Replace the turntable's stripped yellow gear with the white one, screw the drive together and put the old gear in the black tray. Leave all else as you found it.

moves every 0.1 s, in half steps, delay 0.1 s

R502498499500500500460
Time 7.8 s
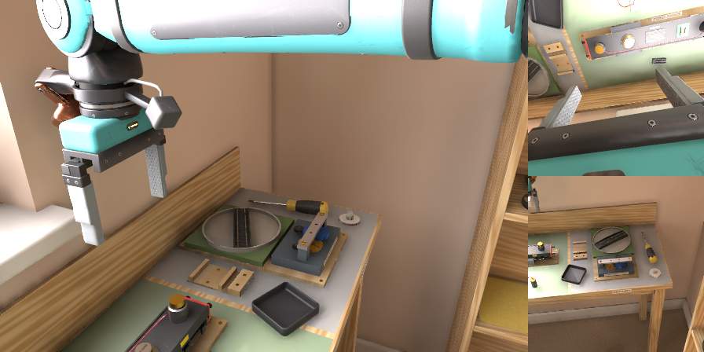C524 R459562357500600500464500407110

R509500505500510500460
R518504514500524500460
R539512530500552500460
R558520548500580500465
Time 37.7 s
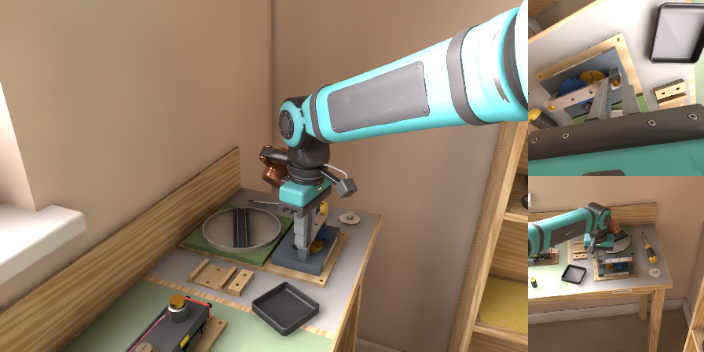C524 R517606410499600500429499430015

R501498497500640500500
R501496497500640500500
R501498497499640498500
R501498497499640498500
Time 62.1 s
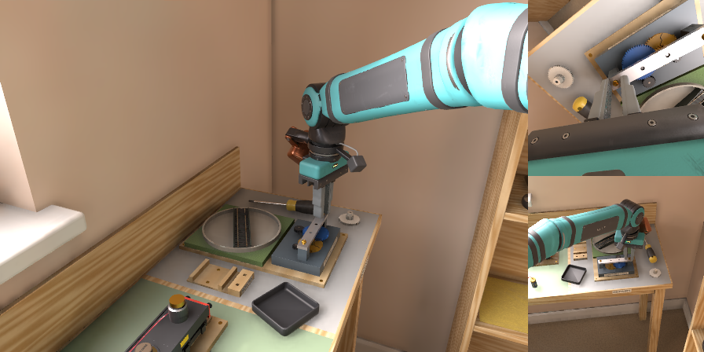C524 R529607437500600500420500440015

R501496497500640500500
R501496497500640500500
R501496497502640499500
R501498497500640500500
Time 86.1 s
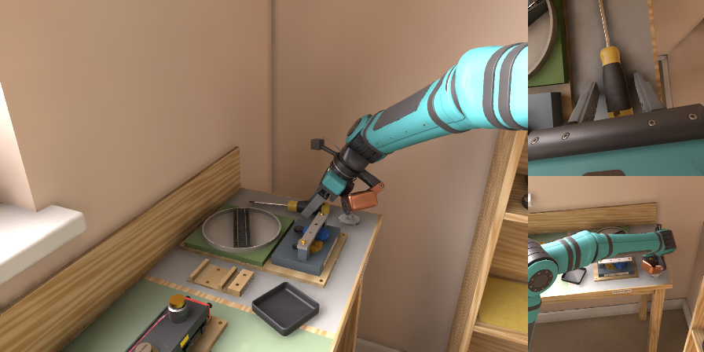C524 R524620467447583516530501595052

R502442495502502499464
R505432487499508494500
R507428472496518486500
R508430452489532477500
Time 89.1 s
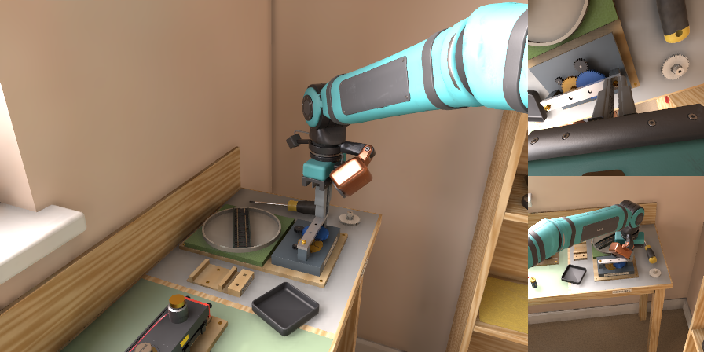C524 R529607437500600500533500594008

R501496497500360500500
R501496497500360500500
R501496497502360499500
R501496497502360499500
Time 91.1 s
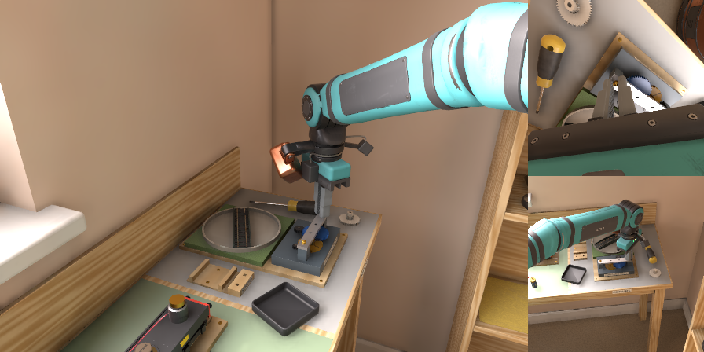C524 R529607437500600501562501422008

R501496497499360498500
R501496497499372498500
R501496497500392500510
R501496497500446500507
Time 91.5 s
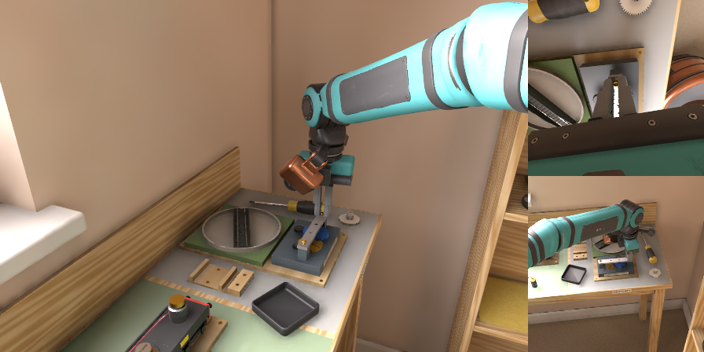C524 R529607437500600500599500489008

R501496497500508500500
R501496497500568500500
R501496497500608500500
R501498497500630500500
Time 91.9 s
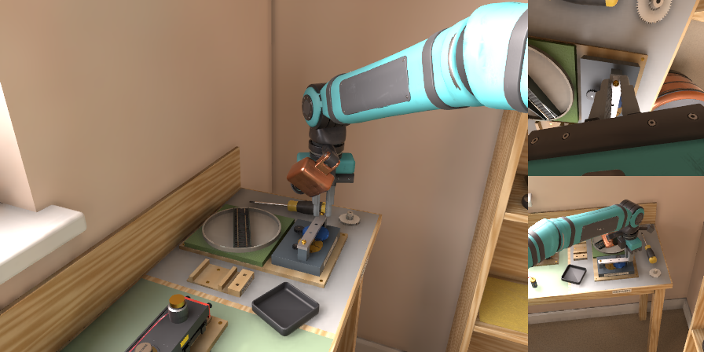C524 R529607437500600500599500483015

R502498499500638500500
R502498499500640500500
R501496497501640502500
R501496497501640502500
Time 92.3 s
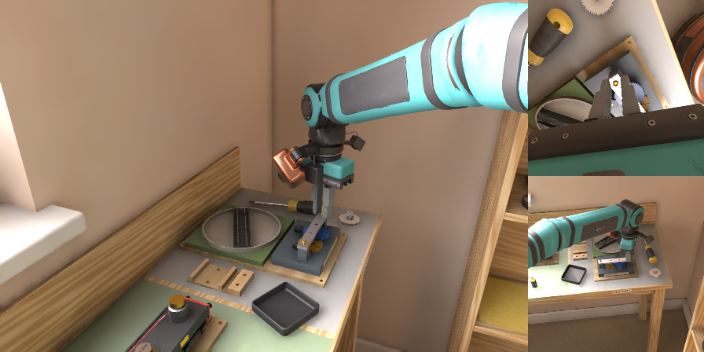C524 R529607437500600500556500417015

R501496497501640502500
R501498497500640500500
R501498497500640500500
R501498497500640500500
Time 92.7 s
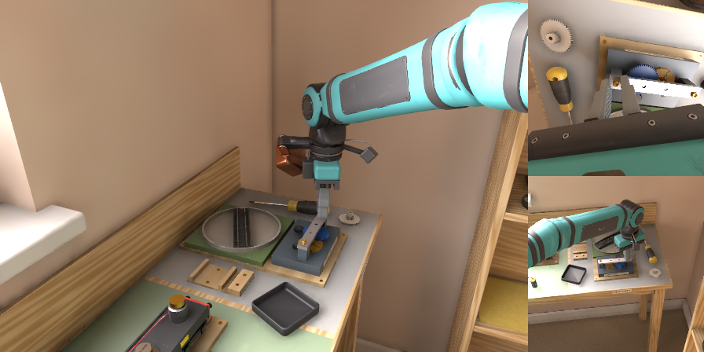C524 R529607437500600500477500403015

R501496497500640500500
R501496497500640500500
R500496500500640500500
R500496500500640500500
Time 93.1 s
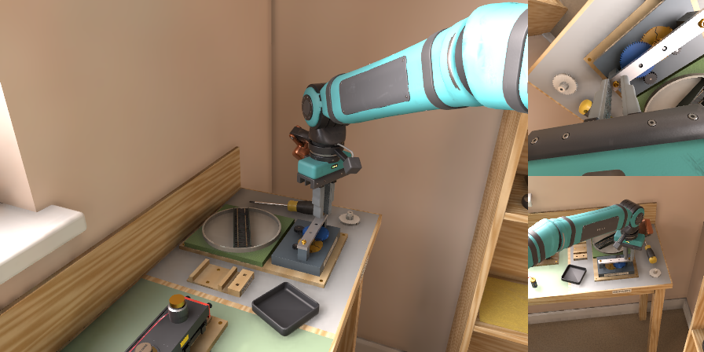C524 R529607437500600500413500452015

R502498499502640499500
R501498497502640499500
R501498497500640500500
R501496497500642500500
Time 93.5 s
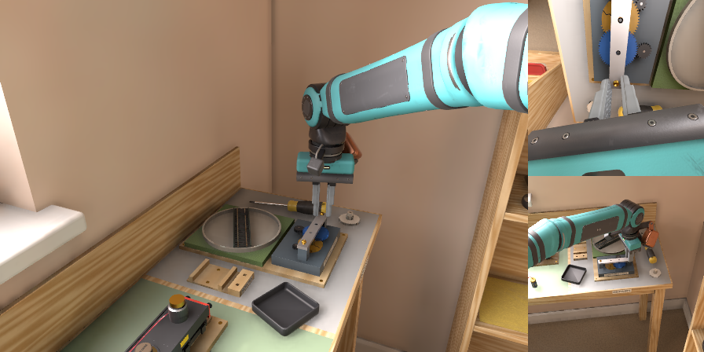C524 R529607437500600500405500532015

R501496497500642500500
R501496497500640500500
R501496497500640500500
R501498497500640500500
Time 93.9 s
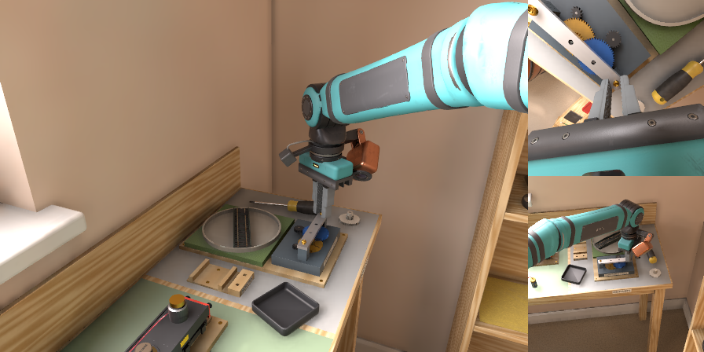C524 R529607437500600500460500592015

R501498497500640500500
R501498497498640501500
R502496499499640503500
R502496499501628502500
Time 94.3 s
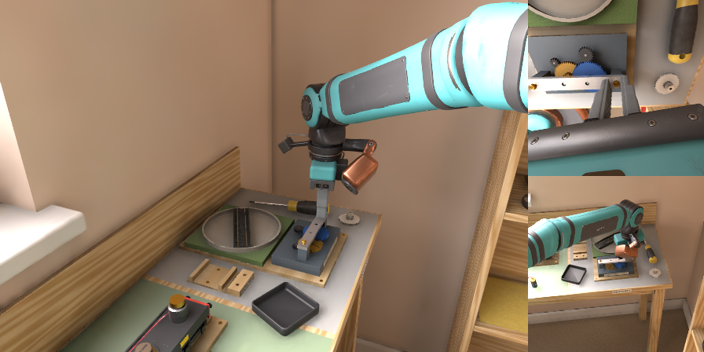C524 R529607437500600500540500592015

R501496497500608500500
R501498497500574500500
R499498498
hold
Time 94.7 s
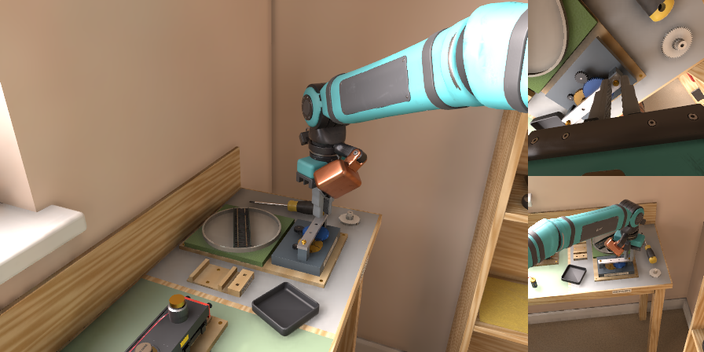C524 R529607437500600500585500553015

hold
hold
R501496497500474500485
R501496497500442500500
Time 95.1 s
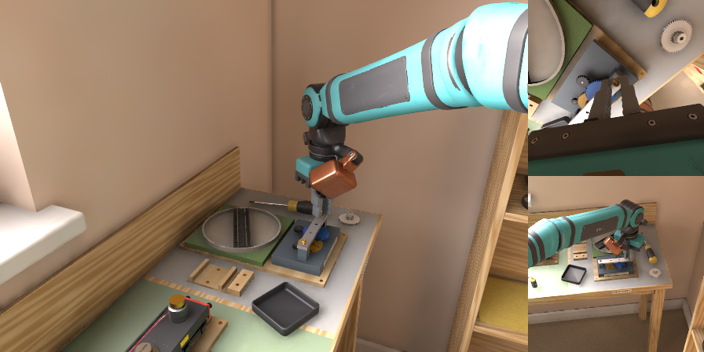C524 R529607437500600500586500551015

R501496497500406500500
R501496497500382500500
R501496497500368500500
R501496497500360500500
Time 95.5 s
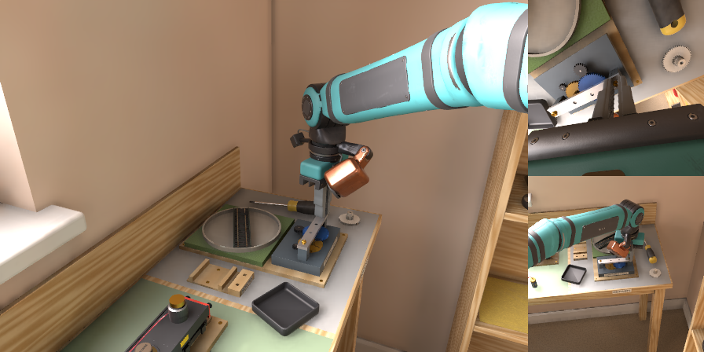C524 R529607437500600500547500588008

R501496497500360500500
R501496497500360500500
R501496497502360499500
R501496497503360501500
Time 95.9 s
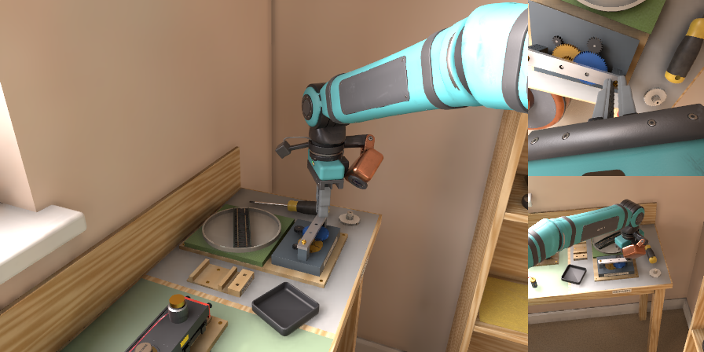C524 R529607437500600500466500594008

R501496497503358501500
R501496497500360500500
R501496497500360500500
R501496497500360500500
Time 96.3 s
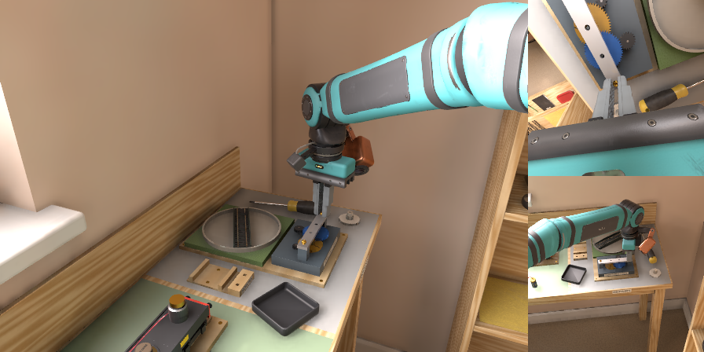C524 R529607437500600500408500539008

R501496497500360500500
R501496497500360500500
R501496497500360500500
R501496497501360502500
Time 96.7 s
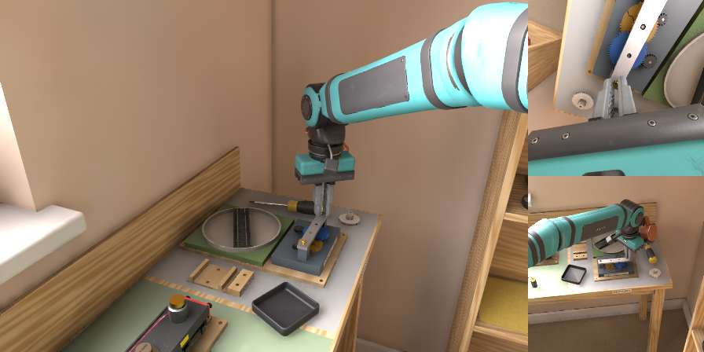C524 R529607437501600500409501458008

R501496497501360502500
R501496497500360500500
R501496497500358500500
R501496497500358500500
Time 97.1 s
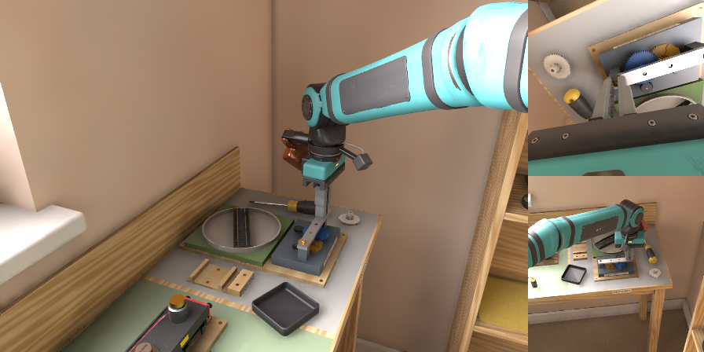C524 R529607437500600501470501405008

R501496497500360500500
R501496497500360500500
R501496497499360498500
R501496497499360498500
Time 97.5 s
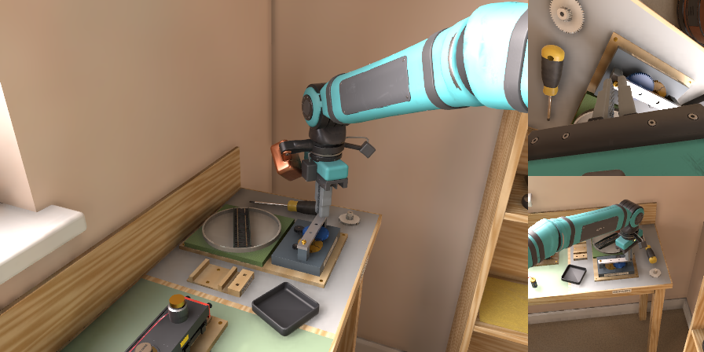C524 R529607437500600501550501413008

R501496497499360498500
R501496497500362500500
R501496497500378500500
R501496497500406500510
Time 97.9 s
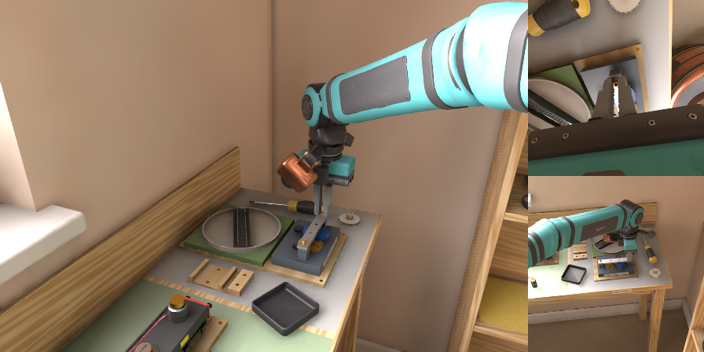C524 R529607437500600501597500478008

R501496497500464500507
R501496497500526500500
R501498497500582500500
R501498497500616500500
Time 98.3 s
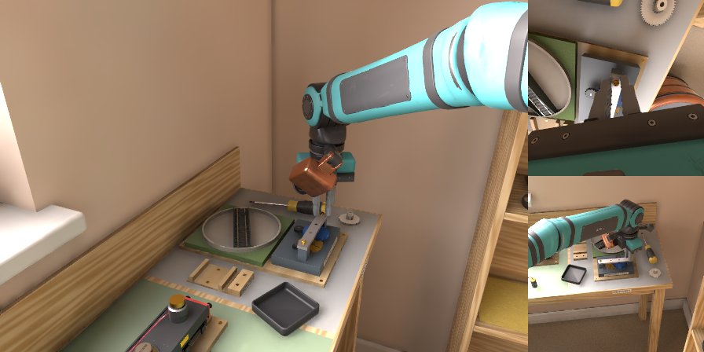C524 R529607437500600501600501494015

R501498497500632500500
R502498499500638500500
R502496499500640500500
R502496499500640500500
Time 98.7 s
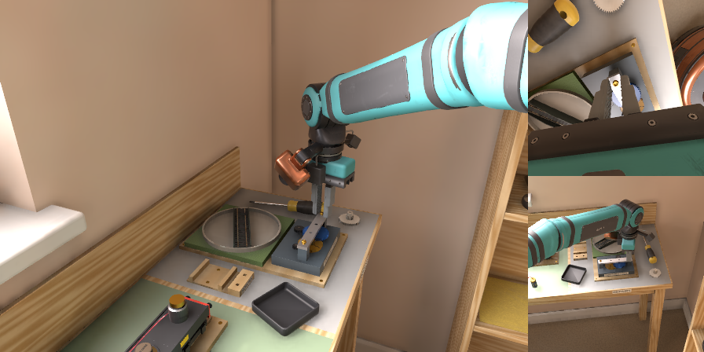C524 R529607437500600500568500426015

R501496497501640502500
R501498497501640502500
R501498497501642502500
R501496497500642500500
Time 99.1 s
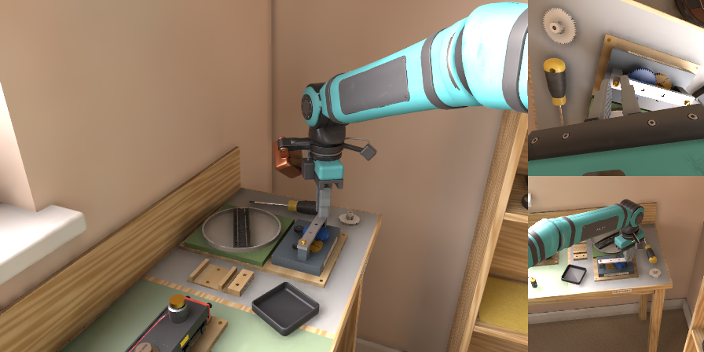C524 R529607437500600500491500400015

R501496497500640500500
R501496497500640500500
R501498497500640500500
R501498497500640500500
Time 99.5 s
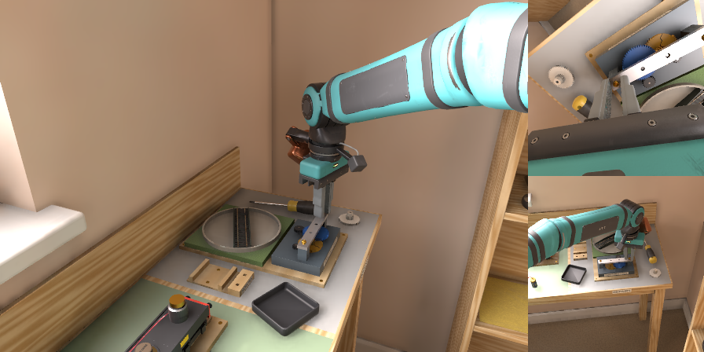C524 R529607437500600500420500440015

R501498497500640500500
R499496498500640500500
R499496498500640500500
R502496499500640500500
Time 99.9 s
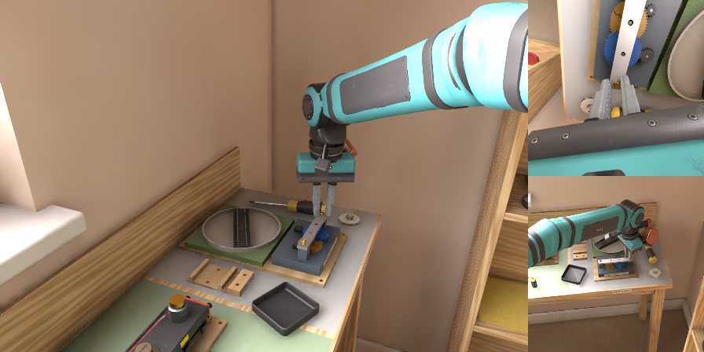C524 R529607437499600500402499518015

R502496499500640500500
R502496499500640500500
R501498497500640500500
R501498497500640500500
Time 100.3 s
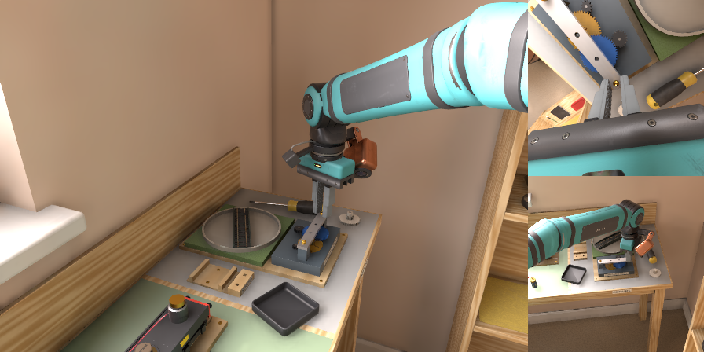C524 R529607437499600500447499585015

R501498497500642500500
R501496497498642501500
R501496497498640501500
R501496497498636501500
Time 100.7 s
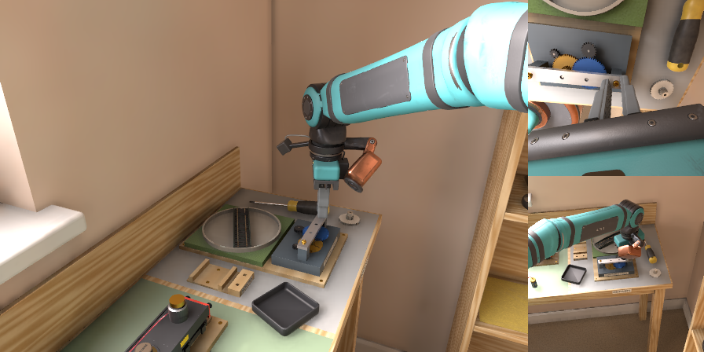C524 R529607437500600501527500596015

R501498497500622500500
R502498499500600500500
R502498499500564500500
hold
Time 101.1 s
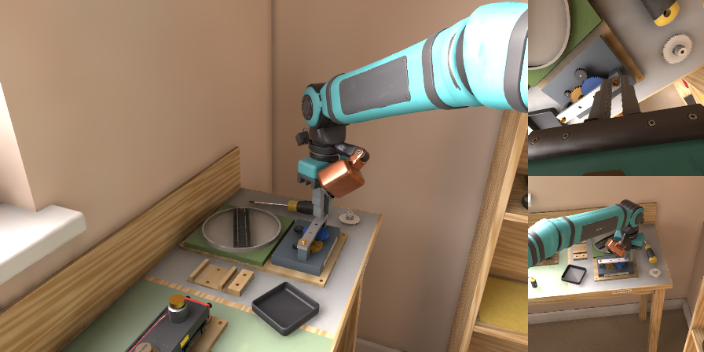C524 R529607437500600500584500554015

hold
R501496497
hold
hold
R501496497500472500485
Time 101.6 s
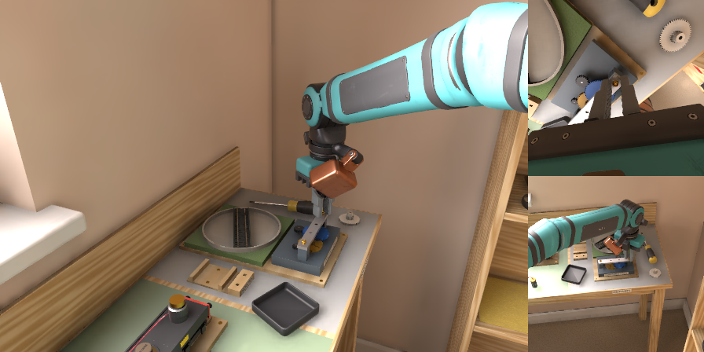C524 R529607437500600500586500550015

R499496498500442500500
R499496498500406500500
R501496497500382500500
R501496497500366500500
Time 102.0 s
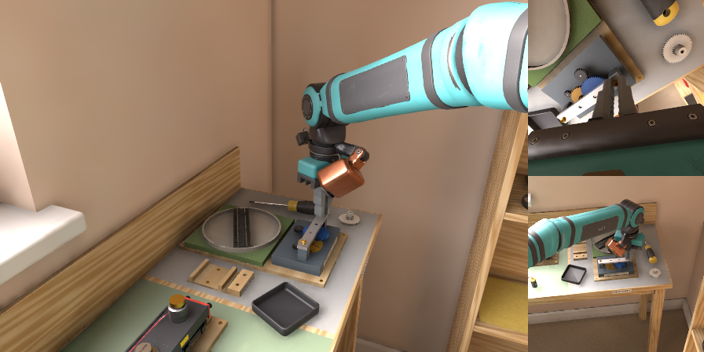C524 R529607437500600500563500578008

R501496497500362500500
R501496497500360500500
R501496497500360500500
R501496497500360500500
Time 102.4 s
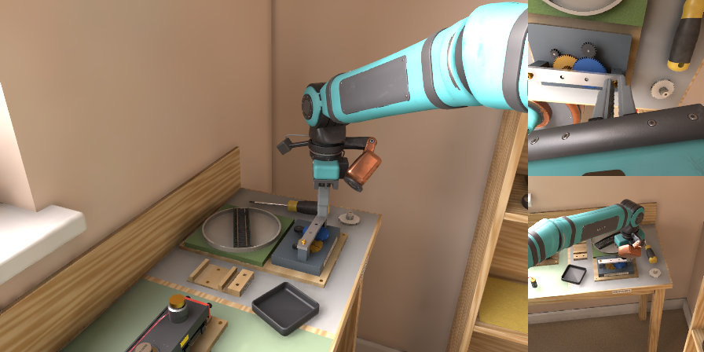C524 R529607437500600500486500599008

R501496497501360502500
R501496497503360501500
R501496497503358501500
R501496497502358499500
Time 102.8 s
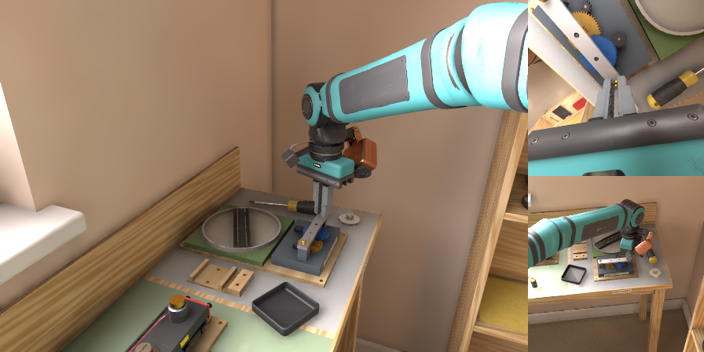C524 R529607437500600500412500548008

R501496497500360500500
R501496497500360500500
R501496497500360500500
R501496497500360500500
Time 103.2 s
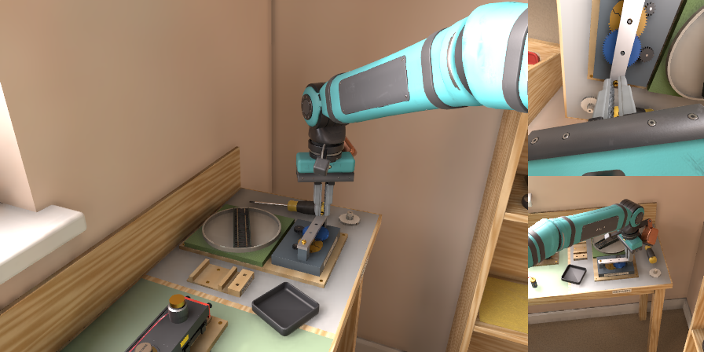C524 R529607437500600500403500477008

R501496497500360500500
R501496497500360500500
R501496497500360500500
R501496497500360500500
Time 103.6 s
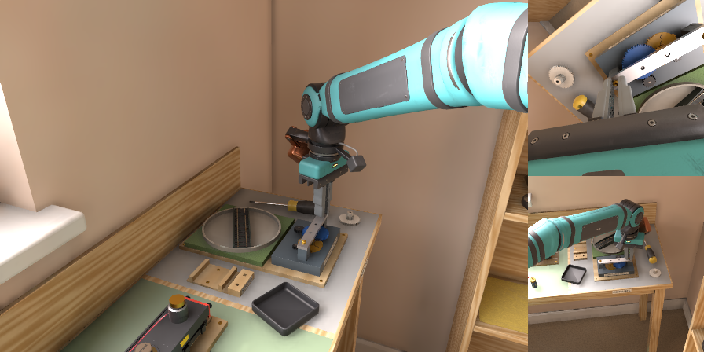C524 R529607437500600501451501413008

R501496497500360500500
R501496497500360500500
R501496497500360500500
R501496497500360500500
